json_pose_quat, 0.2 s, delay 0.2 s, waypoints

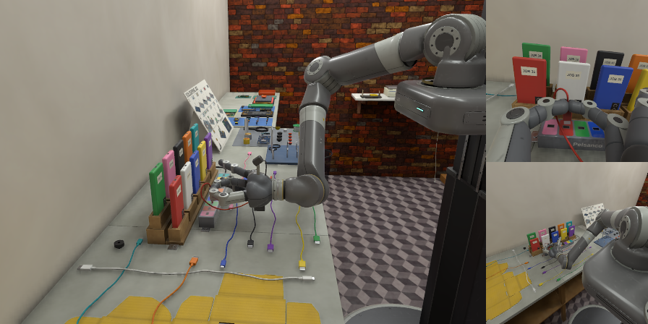R 669 -30 897, 99 -13 -3, -13 -99 4, 0, tips 0 -9 158, 30 125 157, 0 10 161, -30 125 157. Base. Camera 583 951 1338, 0 -94 -34, -100 1 -1
{"arm": {"position": [0.669, -0.030, 0.897], "rotation": [0.061, 0.717, -0.033, 0.693], "gripper": 0.000, "thumb": [0.000, -0.009, 0.158], "index": [0.030, 0.125, 0.157], "middle": [0.000, 0.010, 0.161], "ring": [-0.030, 0.125, 0.157]}, "base": [0.000, 0.000, 0.000]}

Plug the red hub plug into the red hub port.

{"arm": {"position": [0.675, -0.030, 0.895], "rotation": [0.061, 0.718, -0.031, 0.693], "thumb": [0.000, -0.003, 0.154], "index": [0.030, 0.127, 0.155], "middle": [0.000, -0.001, 0.155], "ring": [-0.030, 0.127, 0.155]}}
